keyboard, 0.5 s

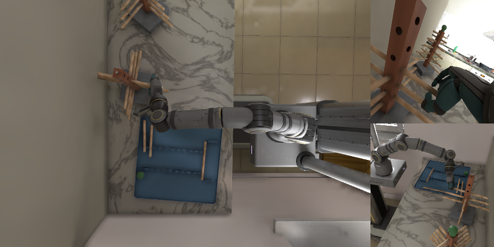R -117 891 127, -31 93 21, 17 -16 97, 10, tips 15 23 90, 15 54 91, 6 37 55. Base. Camera 1106, 3 100 -3, 100 -3 0

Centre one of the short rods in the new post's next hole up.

> d6 r33 s7 thumb -1 1 0 middle 0 0 5
